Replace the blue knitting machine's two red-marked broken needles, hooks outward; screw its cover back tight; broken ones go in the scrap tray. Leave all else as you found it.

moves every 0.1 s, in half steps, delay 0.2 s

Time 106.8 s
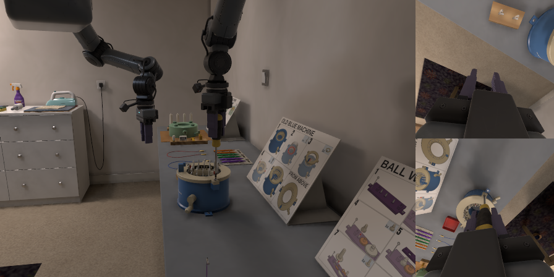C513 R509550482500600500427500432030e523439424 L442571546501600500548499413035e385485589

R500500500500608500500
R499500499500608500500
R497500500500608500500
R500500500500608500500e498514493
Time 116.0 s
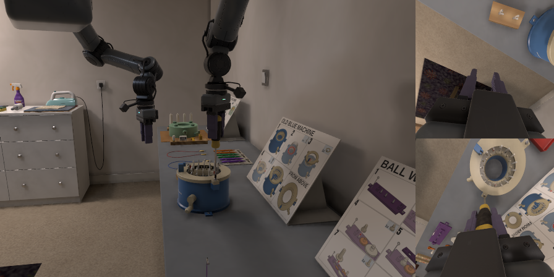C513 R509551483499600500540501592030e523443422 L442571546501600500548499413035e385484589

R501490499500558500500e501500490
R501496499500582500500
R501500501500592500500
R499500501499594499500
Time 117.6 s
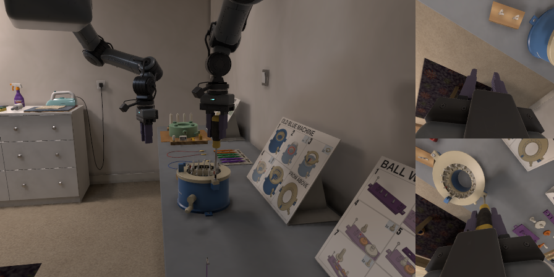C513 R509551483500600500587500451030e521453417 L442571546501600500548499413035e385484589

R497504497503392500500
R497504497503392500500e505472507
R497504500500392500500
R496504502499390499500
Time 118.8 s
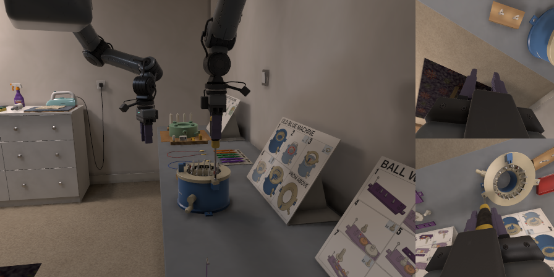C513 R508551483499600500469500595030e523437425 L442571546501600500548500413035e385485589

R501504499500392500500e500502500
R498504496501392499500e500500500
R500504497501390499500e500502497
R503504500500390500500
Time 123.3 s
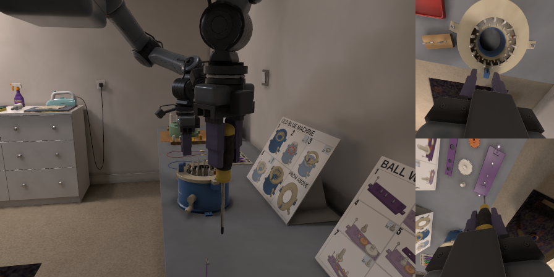C513 R509538374500600500426500432030e491434312 L486571503500600499517499402035e446485563

hold
hold
hold
hold
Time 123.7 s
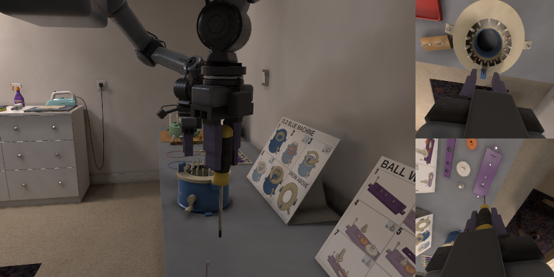C513 R509538375500600500426500433030e491434312 L485571504500600500517500401035e446484563

L487518499
L476534496
L471538496
L481536498
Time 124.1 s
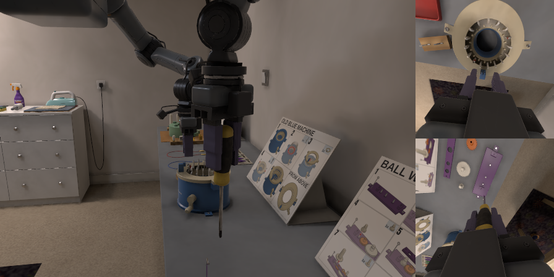C513 R509538374500600500426500433030e491434312 L484574504500600500517500401035e444486563

L487532499
L494528498500500500500
L498528499
L500524500
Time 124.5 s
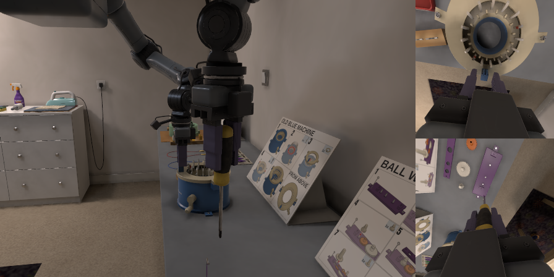C513 R509538374500600500426500433030e491434312 L480582503500600500517500401035e441488562

L500514500
L500504500
hold
L500500500500500500464
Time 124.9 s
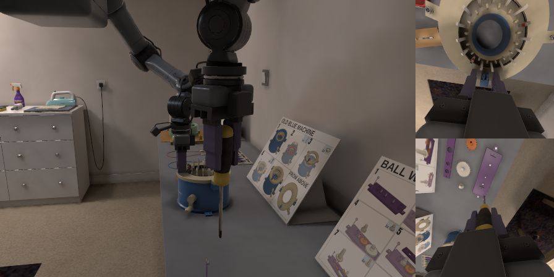C513 R509538374500600500426500433030e491434312 L480586503500600500517500401035e441489562

L500500500
hold
hold
hold
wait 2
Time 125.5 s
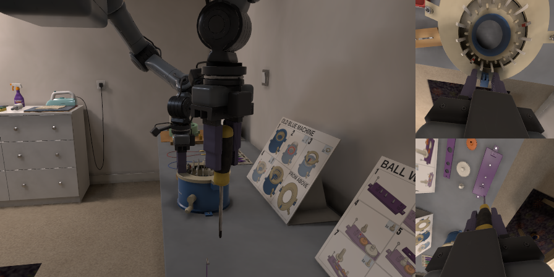C513 R509538374500600500426500433030e491434312 L480586503500600500517500401020e440489562

hold
hold
L500496500
L501490498
L501486498
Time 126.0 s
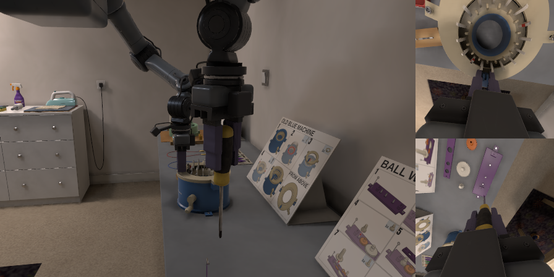C513 R509538374500600500426500433030e491434312 L480585503500600500517500401015e440489562

L500488500
L500492500
L502496501
hold
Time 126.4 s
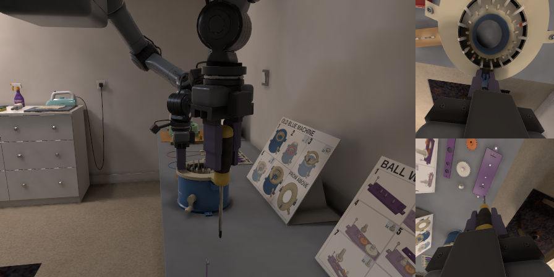C513 R509538374500600500426500433030e491434312 L480583503500600500517500401015e441488562

hold
L500480500
L501460498
L503456488
L504464471e536492492
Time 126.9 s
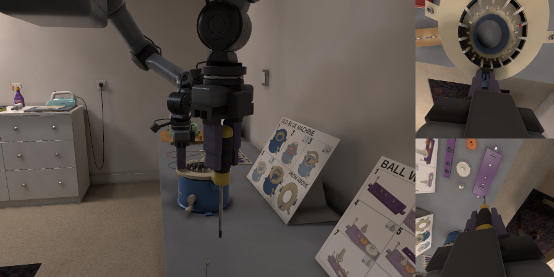C513 R509538374500600500426500433030e491434312 L480580503500600500517500401015e441487563

L504480441e566496474
L507494418e585500454
L508500401e595500436
L509500397e592502422
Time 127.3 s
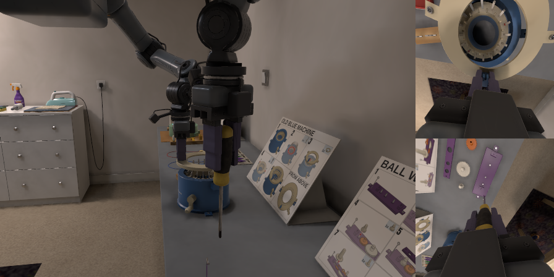C513 R509539374500600500426500433030e491434312 L480574494500600500517500401015e454486557

L510498395e585502413
L508498395e579498408
L507500397e566502402
L509502397e531528402
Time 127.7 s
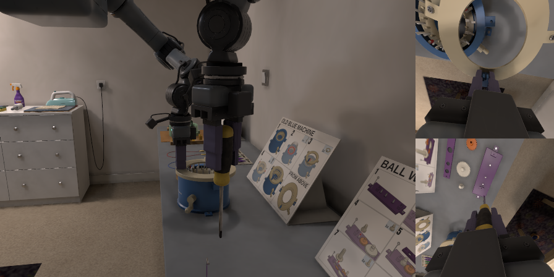C513 R509538374500600500426500433030e491434312 L482574471500600500517500401015e473487538

L508508401e507538403
L505520407
L507542429
L504564454
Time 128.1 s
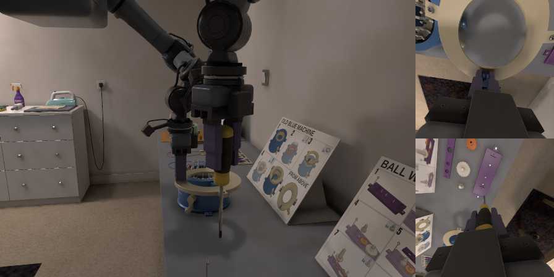C513 R509538374500600500426500433030e491434312 L484575448500600500517500401015e478492517

L501578478
L501582494
L502582501
L499578502
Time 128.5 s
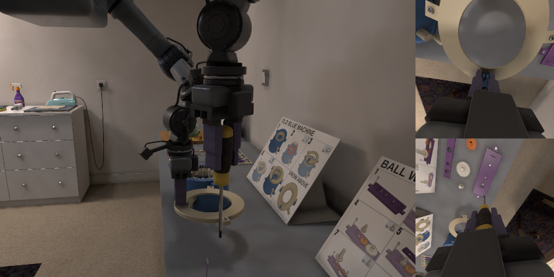C513 R509538374500600500426500433030e491434312 L485590439500600500517500401015e474497508

L499564502
L500550504
L501534503
L500522500
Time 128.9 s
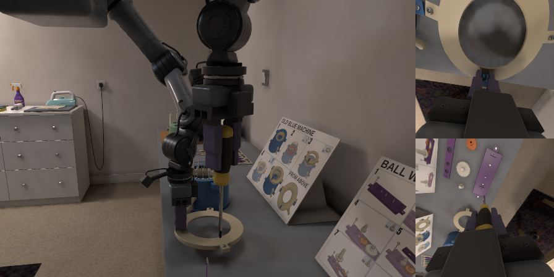C513 R509538374500600500426500433030e491434312 L485606439500600500517500401015e471501504

L502518501
L501518503500500500521
L499512502
hold
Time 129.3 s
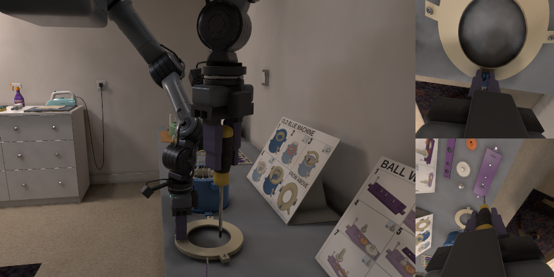C513 R509538374500600500426500433030e491434312 L485611439500600500517500401015e469502502

hold
hold
hold
hold
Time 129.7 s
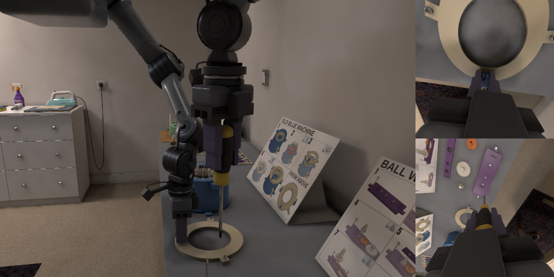C513 R509538374500600500426500433030e491434312 L485612439500600500517500401032e469502502

hold
L500476500
L500448500e515488522
L502420501e520482528
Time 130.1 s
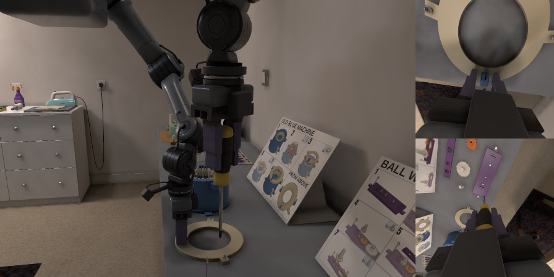C513 R509538374499600500426500433030e491434312 L484610439500600500517500401036e469502503

L503400499500500500474e520480530
L499386506e522478529
L500382520502504501500e525474533
L504410561502514501500e530456561
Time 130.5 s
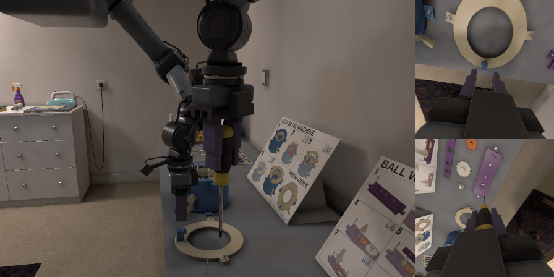C513 R509539374500600500426500433030e491434312 L484589440500600499517499401030e474497511

L504446602502524501500e536430594
L502476627502528501500e515434611
L500492631501530503500e483452617
L499500630501530503500e464458615
